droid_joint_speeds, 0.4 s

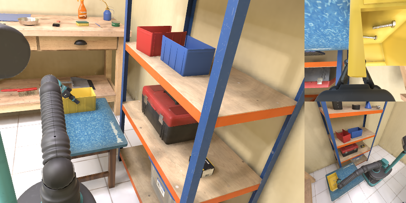R joints 0 61 50 -45 74 105, 817 -164 494, 1 -68 -73, 100 0 1, 3. Torso joints 139. Camera -686 -4 1324, 79 -39 -47, -39 -91 11

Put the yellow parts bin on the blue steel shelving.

[0.00, -0.10, -0.10, 0.04, 0.14, -0.14, 1.00, 0.000]
